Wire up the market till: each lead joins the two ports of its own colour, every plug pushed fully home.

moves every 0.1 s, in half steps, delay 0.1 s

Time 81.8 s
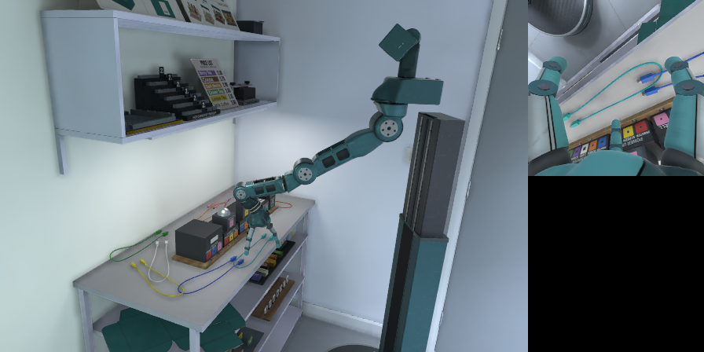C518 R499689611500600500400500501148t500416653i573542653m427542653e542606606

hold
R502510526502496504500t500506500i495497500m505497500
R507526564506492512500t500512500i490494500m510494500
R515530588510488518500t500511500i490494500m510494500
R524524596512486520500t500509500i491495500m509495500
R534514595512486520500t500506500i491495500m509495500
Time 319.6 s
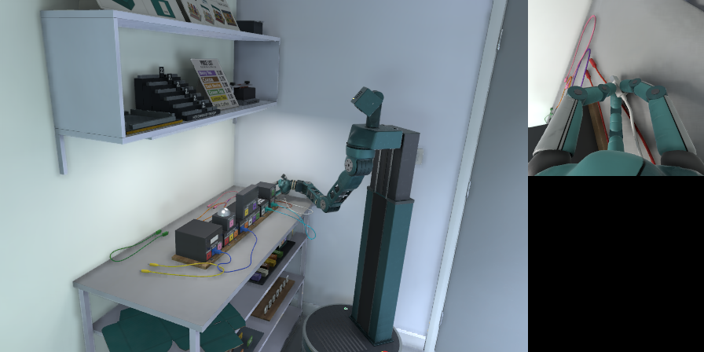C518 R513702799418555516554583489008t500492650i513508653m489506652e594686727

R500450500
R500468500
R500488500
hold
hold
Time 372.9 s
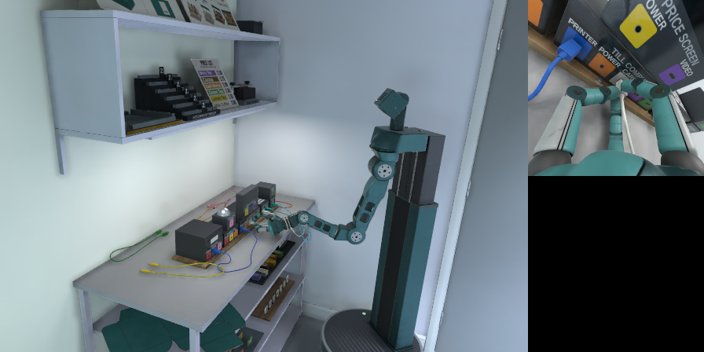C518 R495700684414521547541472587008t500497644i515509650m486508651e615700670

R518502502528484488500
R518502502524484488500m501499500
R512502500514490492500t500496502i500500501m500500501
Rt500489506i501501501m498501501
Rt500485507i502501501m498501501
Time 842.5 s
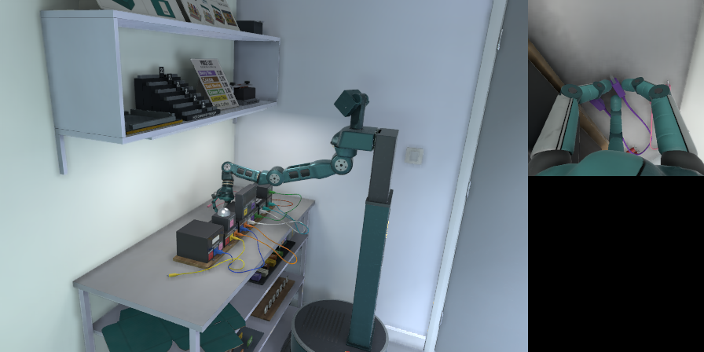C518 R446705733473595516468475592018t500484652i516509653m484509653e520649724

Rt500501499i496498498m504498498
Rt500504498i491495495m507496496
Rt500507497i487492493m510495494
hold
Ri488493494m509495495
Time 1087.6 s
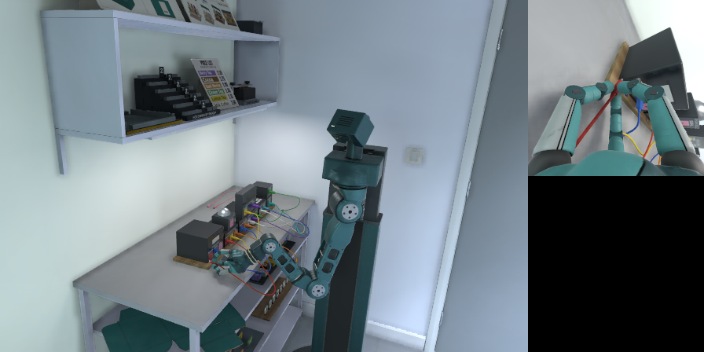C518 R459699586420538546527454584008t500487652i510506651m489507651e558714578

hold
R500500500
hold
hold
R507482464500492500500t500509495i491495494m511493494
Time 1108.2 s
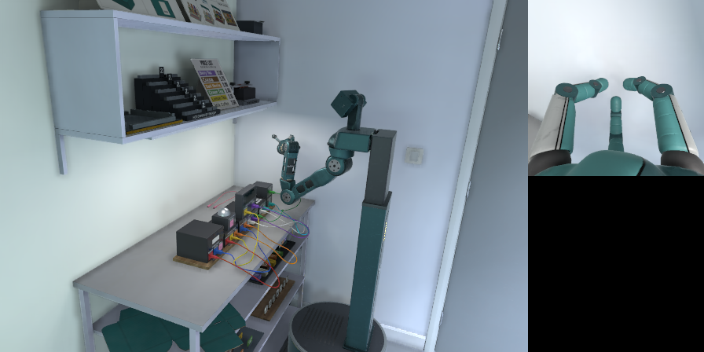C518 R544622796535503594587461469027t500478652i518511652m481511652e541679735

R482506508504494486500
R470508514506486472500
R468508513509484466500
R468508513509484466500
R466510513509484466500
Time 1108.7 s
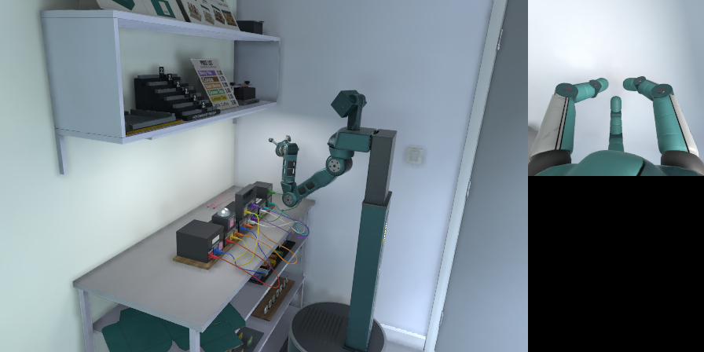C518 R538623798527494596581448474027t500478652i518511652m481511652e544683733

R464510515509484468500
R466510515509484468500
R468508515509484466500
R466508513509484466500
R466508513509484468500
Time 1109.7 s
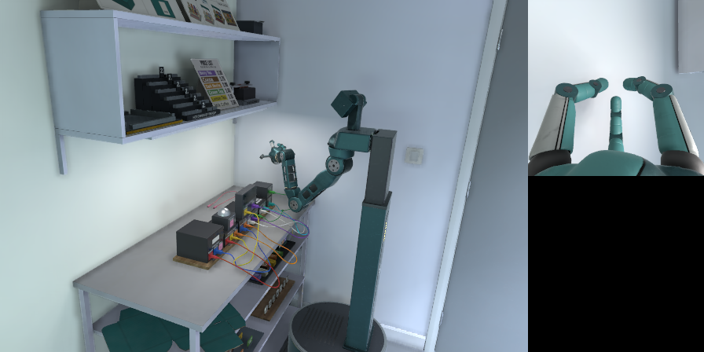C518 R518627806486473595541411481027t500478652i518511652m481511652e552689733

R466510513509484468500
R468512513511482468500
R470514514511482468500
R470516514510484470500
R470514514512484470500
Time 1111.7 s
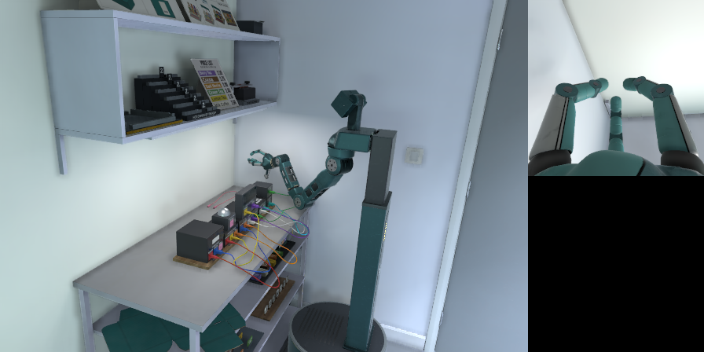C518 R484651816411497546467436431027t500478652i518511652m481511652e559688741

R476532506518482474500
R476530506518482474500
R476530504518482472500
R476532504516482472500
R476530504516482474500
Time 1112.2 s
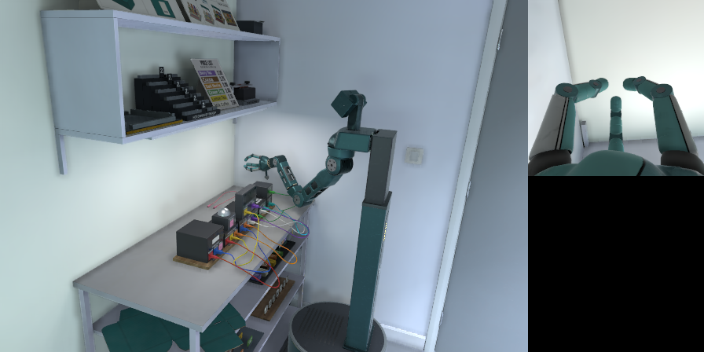C518 R477661817406514530467458415027t500478652i518511652m481511652e558686744

R476530504518482474500
R476532504518482474500
R476530504518480474500
R476532504518480472500
R474530504518482472500
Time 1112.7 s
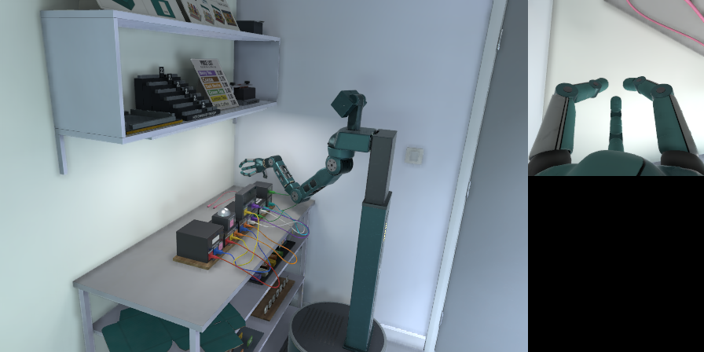C518 R470670818407534517476481405027t500478652i518511652m481511652e555681747

R474530504518482474500
R474530504518482474500
R476532504518482474500
R476532504518482472500
R476530502518482472500
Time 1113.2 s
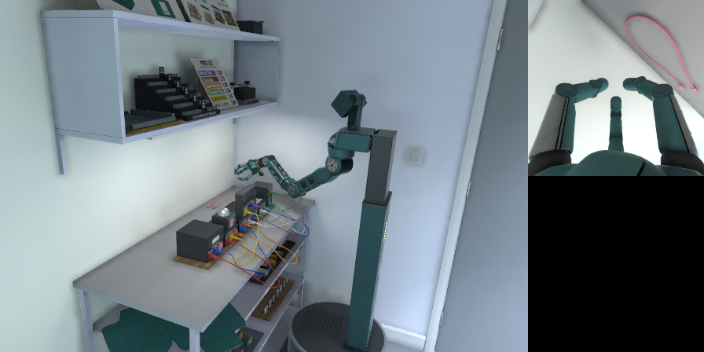C518 R464679819416554508492503400027t500478652i518511652m481511652e550675750

R474530502518480474500
R476532502518480474500
R476532502518482474500
R476532500518482474500
R476534496520482474500
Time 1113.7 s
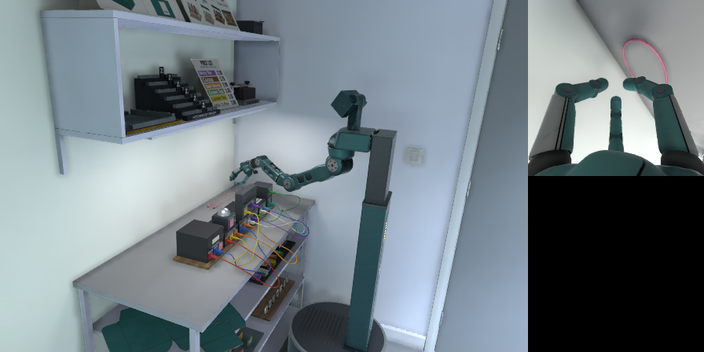C518 R456690819433574505515521403027t500478652i518511652m481511652e542663753

R480532496520484476500
R488520496512490486500
hold
hold
hold
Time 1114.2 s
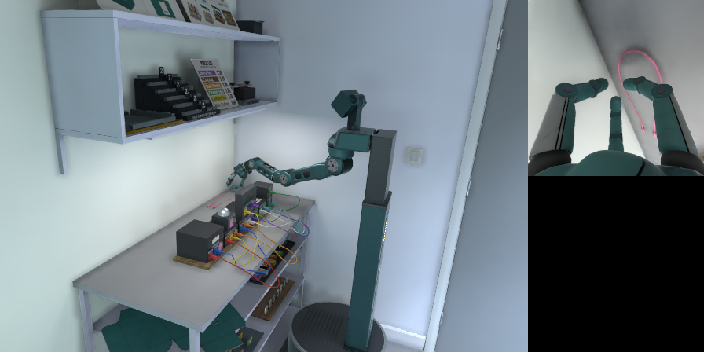C518 R453695819443582508528529408027t500478652i518511652m481511652e539659752

R500520500
R498538500
R500538500
R502524502
R520514506
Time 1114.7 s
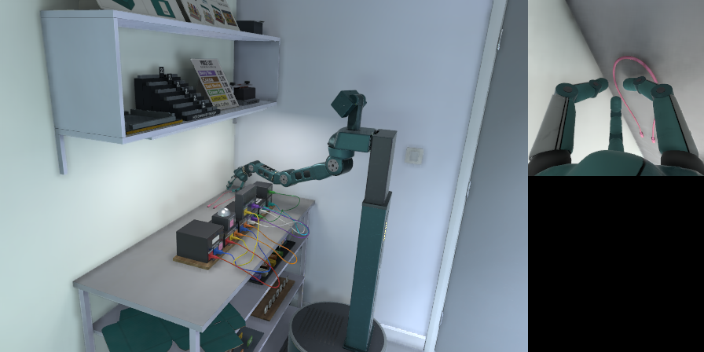C518 R453701819443582508528529408027t500478652i518511652m481511652e539660752

R536506511
R544502513
R546498509
R548498503
R548500493
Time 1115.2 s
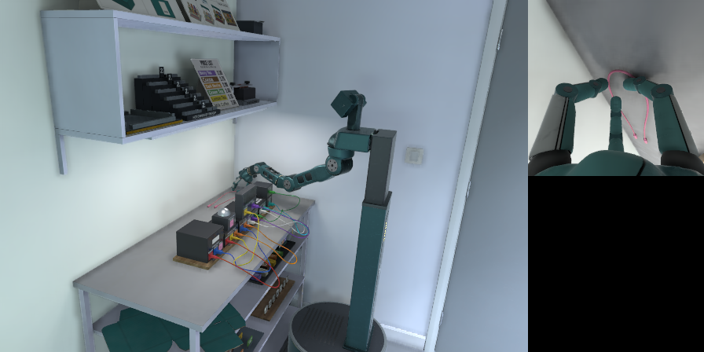C518 R462703821443582508528529408027t500478652i518511652m481511652e545668752

R558500485
R568500479
R570500475
R570500471
R571500469
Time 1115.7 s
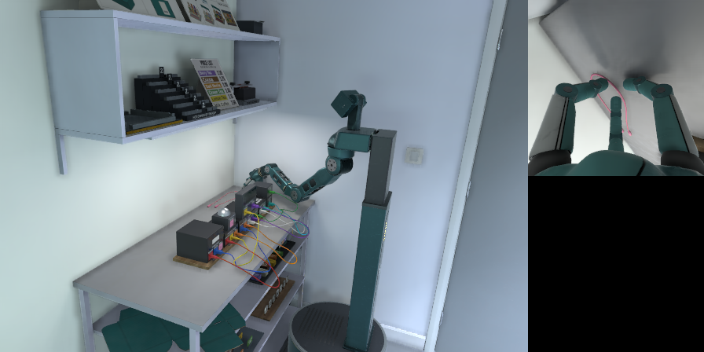C518 R481703816443582509528529408027t500478652i518511652m481511652e559685745

R569502467
R569502467
R569500469
R571500469
R569500467
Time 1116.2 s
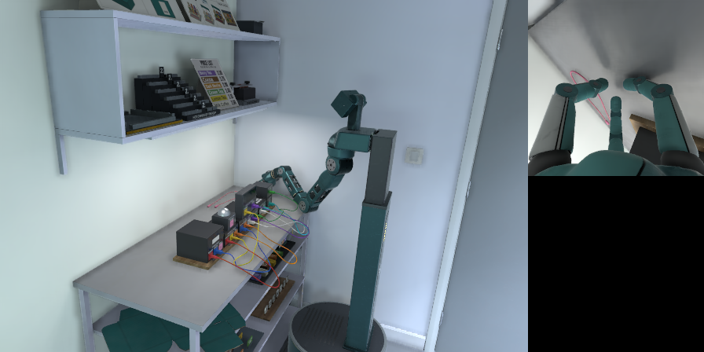C518 R499703808443582509528529408027t500478652i518511652m481511652e568694739

R567500465
R569502467
R569502467
R567500467
R567500465
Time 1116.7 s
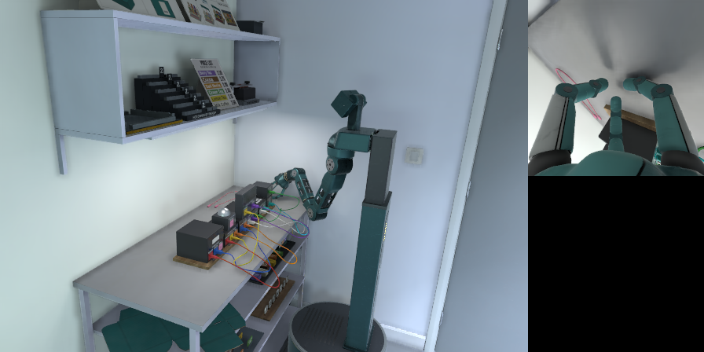C518 R518703799443582509528529408027t500478652i518511652m481511652e579701730

R563500469
R540500481
R512500494
R490498506
R478492512
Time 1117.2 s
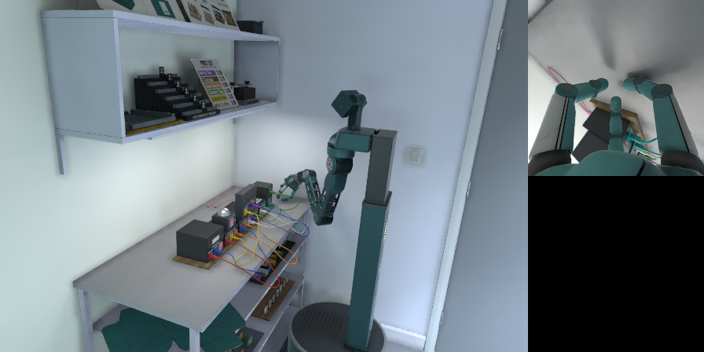C518 R530703792443582508528529408027t500478652i518511652m481511652e585704725

R478474512
R482456510
R482438508
R482432508
R488456506
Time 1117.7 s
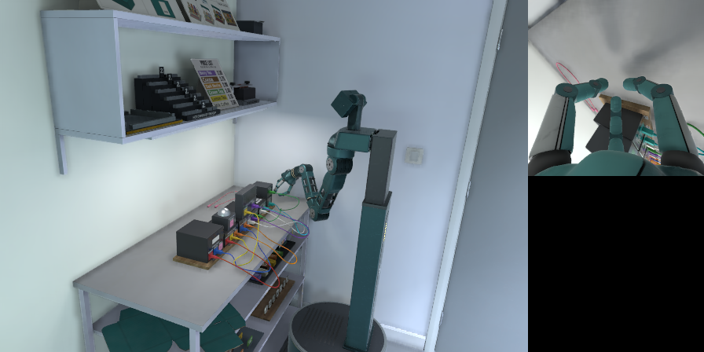C518 R525694795443582508528529408027t500478652i518511652m481511652e580700733

R496484502
R500498500
hold
hold
hold
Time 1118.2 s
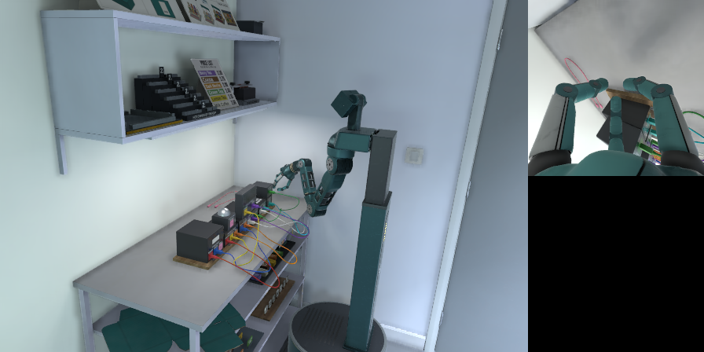C518 R524688796443582508528528408027t500478652i518511652m481511652e578697737

hold
R500502500
hold
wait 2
R492500502492512506500
R486502504482524512500
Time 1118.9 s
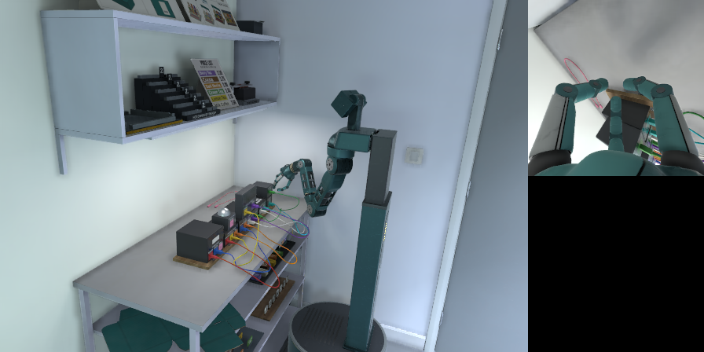C518 R524688796443582508527528408027t500478652i518511652m481511652e578697737

R486502504478528516500
R486502506478526516500
R486502510478526516500
R488502512478526514500
R490502514476526514500
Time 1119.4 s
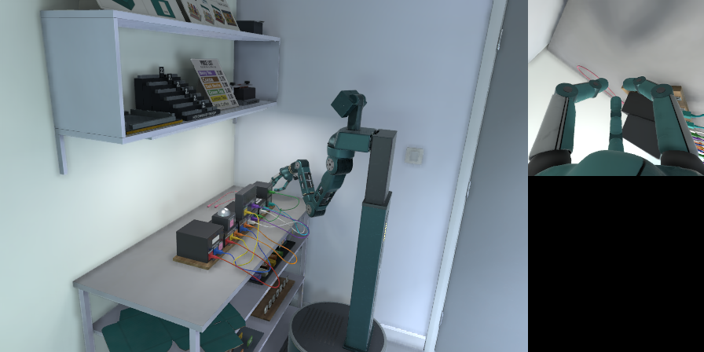C518 R519689798433574507499509400027t500478652i518511652m481511652e576697737

R488502516476526516500
R488502516478526516500
R490502516478526516500
R490502516476526516500
R490502516476526514500
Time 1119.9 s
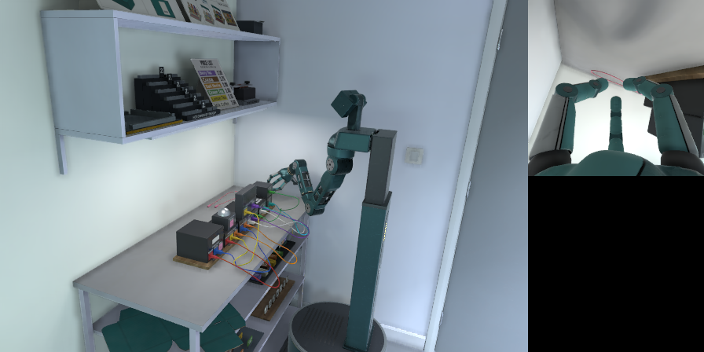C518 R516689802425565509475485404027t500478652i518511652m481511652e575696738

R490502516478526514500
R490502518478526516500
R490502516476526516500
R490502516476526514500
R488502516478526514500
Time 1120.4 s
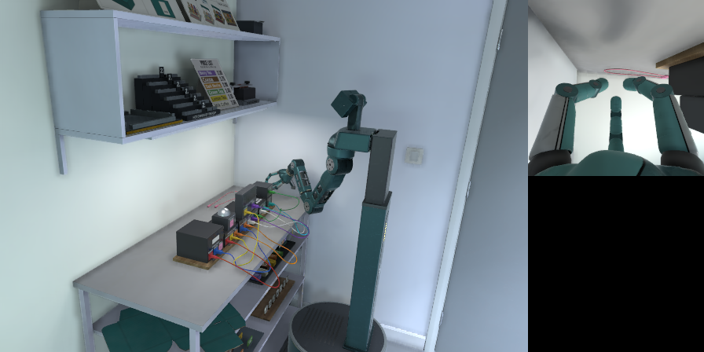C518 R513689807419557514457459419027t500478652i518511652m481511652e574694741

R488504516478526516500
R488502516478526516500
R488502514478526514500
R486502514478526514500
R486504514478528516500
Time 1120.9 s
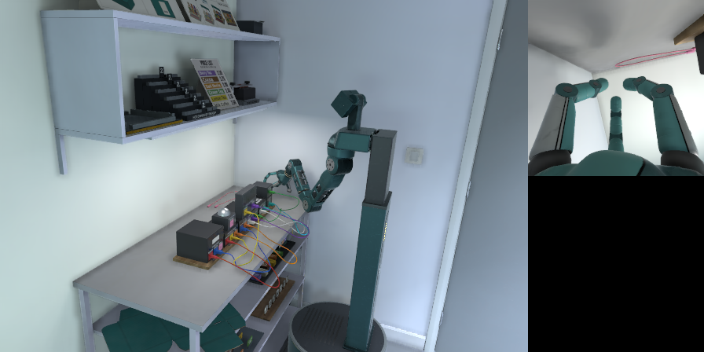C518 R509690811416549524447437443027t500478652i518511652m481511652e572693742

R488504514478528516500
R488504512478526514500
R486502512478526514500
R484504512478528514500
R484504510478528514500
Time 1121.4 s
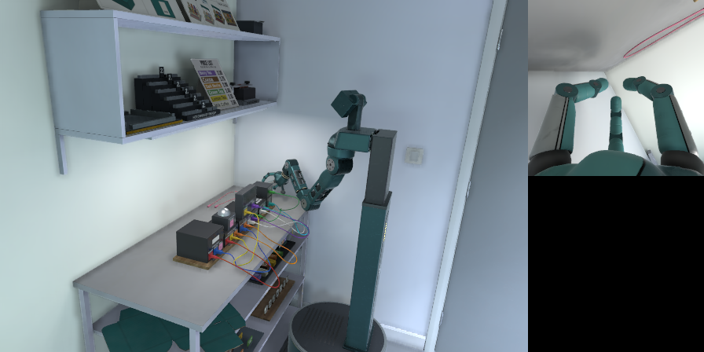C518 R505691816418544537446419476027t500478652i518511652m481511652e569691744

R484502510480528516500
R486504510480528516500
R486504512478528514500
R484502512478528514500
R484502512478526514500
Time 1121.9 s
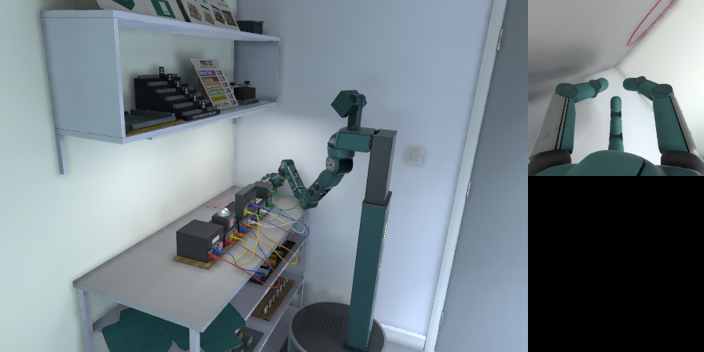C518 R501692819423542549454411504027t500478652i518511652m481511652e567689744

R484504510478528514500
R484504510478528514500
R484502510480528514500
R484502510480528514500
R484504508478528514500
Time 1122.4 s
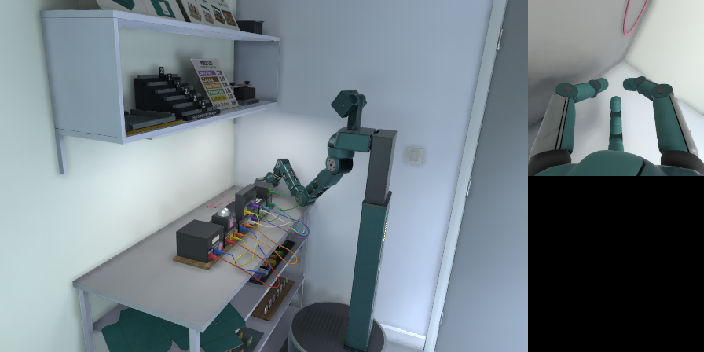C518 R497693822432543560472410533027t500478652i518511652m481511652e563686746

R482502506478528514500
R482502504480528514500
R480502502480528514500
R480502500480528514500
R478502498478528514500
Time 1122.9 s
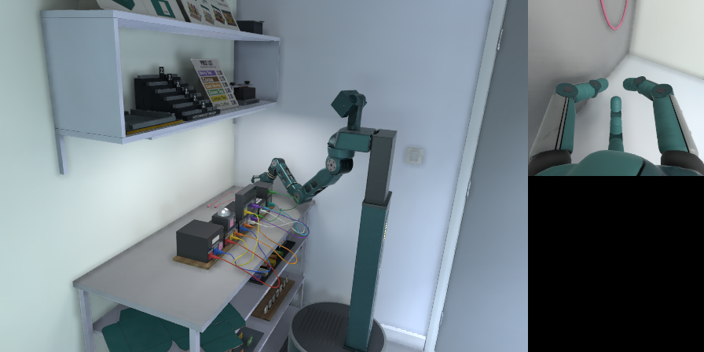C518 R492694823444548567495417555027t500478652i518511652m481511652e559683748

R480502498478530514500
R478500498480530514500
R478502498480528514500
R480502498480528514500
R480502498480528514500
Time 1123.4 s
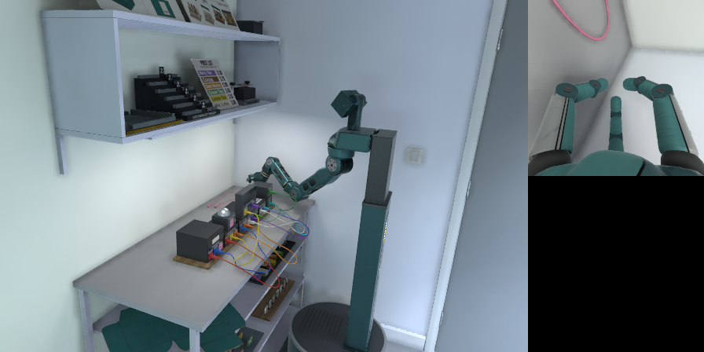C518 R487695823457556571523431569027t500478652i518511652m481511652e554680748

R478502496478528514500
R478500498478528514500
R478500498480528514500
R478502496480528512500
R478502496480530512500
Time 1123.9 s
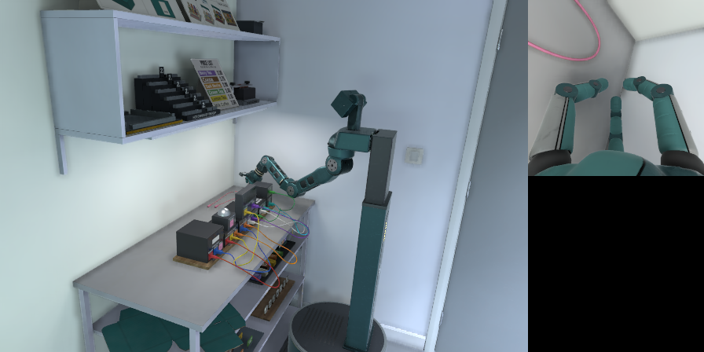C518 R481695822468565569550450571027t500478652i518511652m481511652e549675749

R480502498480530514500
R480502498480528514500
R480500496480528514500
R478500496480528514500
R478502496480528514500
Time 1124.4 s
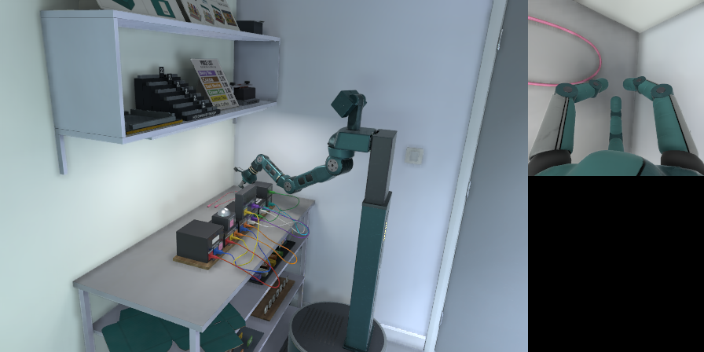C518 R476696821478575562574471561027t500478652i518511652m481511652e545669751

R480502496480530514500
R480504496480530514500
R480502496482526514500
R488500498488516508500
hold
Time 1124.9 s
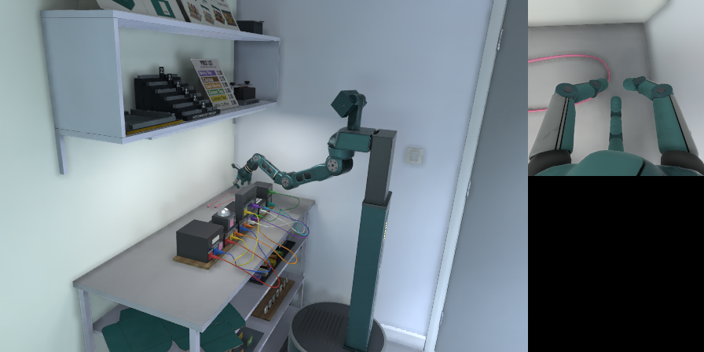C518 R470697819484584552590491543027t500478652i518511652m481511652e541664752

hold
hold
hold
R492502498492512506500
R482504496484524512500
R478502496480530514500
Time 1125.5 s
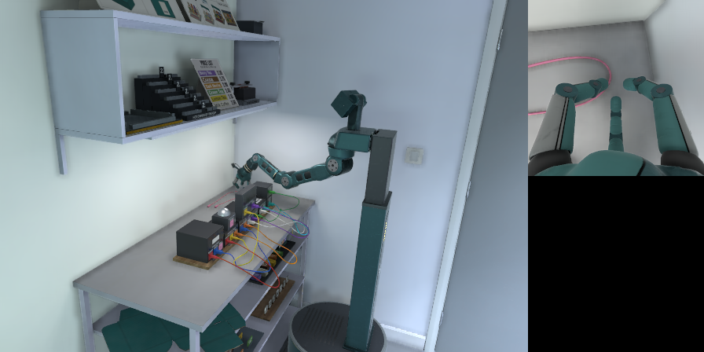C518 R470697819485585550592494539027t500478652i518511652m481511652e540662752

R480502496480530514500
R480502496480530514500
R480504496480530514500
R480502496480528514500
R482506494482526512500
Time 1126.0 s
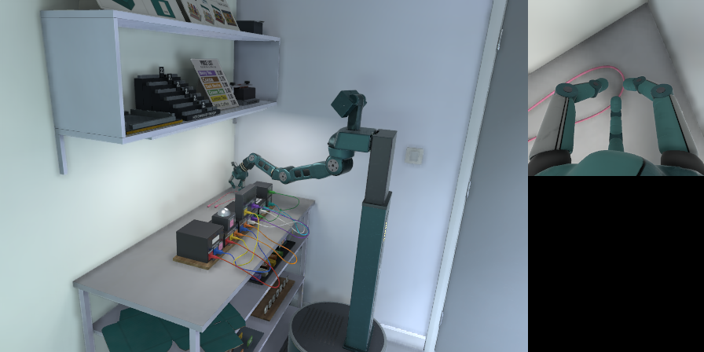C518 R464698818486592537599511511027t500478652i518511652m481511652e537655753

R490516496490516508500
R498526498
R500526500
R500518502
R500508500500500500500
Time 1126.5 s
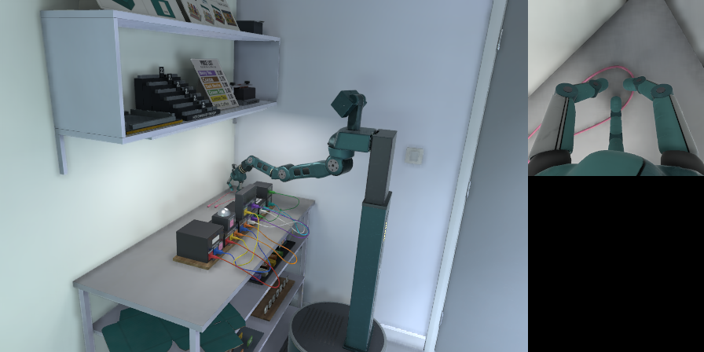C518 R461703817485594531598517497027t500478652i518511652m481511652e536653753

R500502500
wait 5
R500502500
hold
hold
R526500500m499501500
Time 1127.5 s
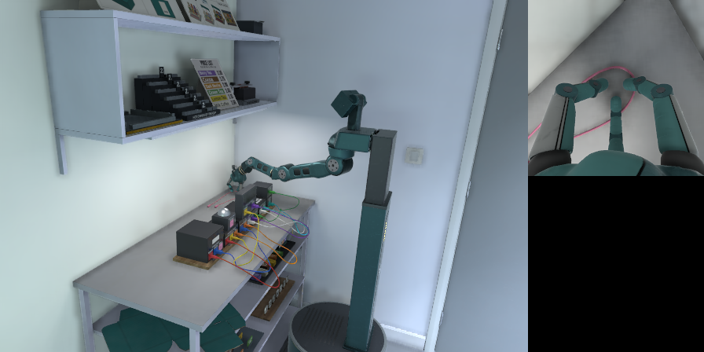C518 R461705817485594531598517497026t500478652i518511652m482511652e536653754

R552500501
R562502497
R562500493
R560500489
R558500485
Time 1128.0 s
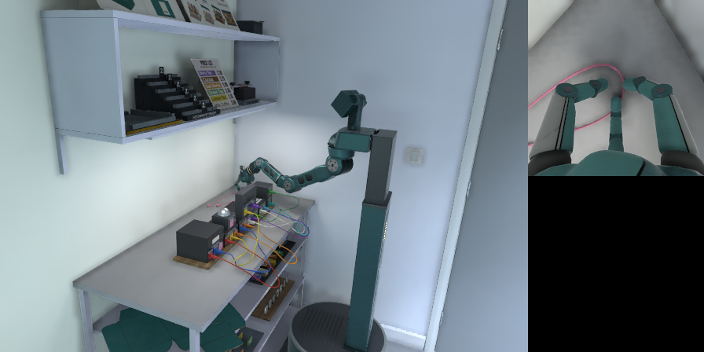C518 R475705816484594531598517497027t500478652i518511652m481511652e544668751

R558502481
R558502481
R556500479
R556500479
R556502477
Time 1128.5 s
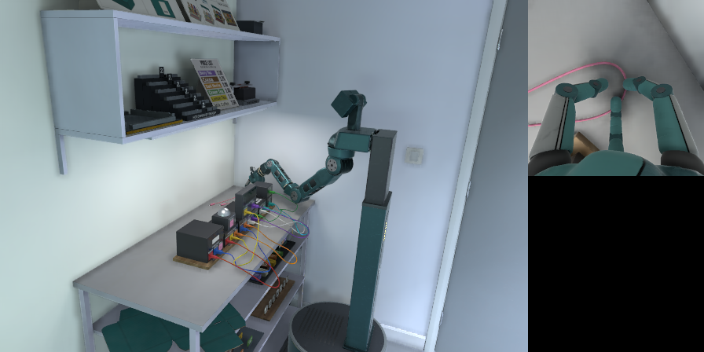C518 R493705810484594531598518497027t500478652i518511652m481511652e556683746

R554502477
R554500477
R554500477
R556502479
R556502477
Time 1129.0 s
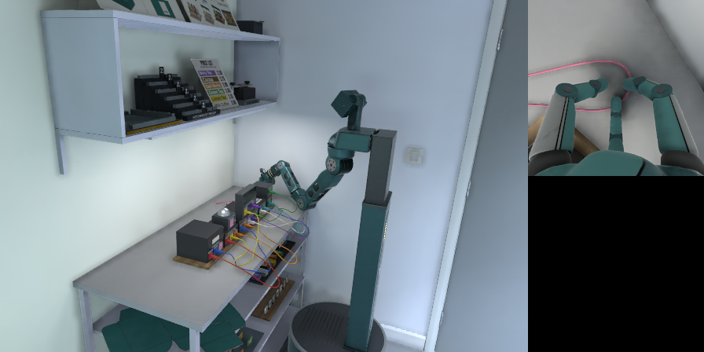C518 R507705804484594531598518497027t500478652i518511652m481511652e564690742

R556500477
R554500477
R554500477
R554502475
R556502477
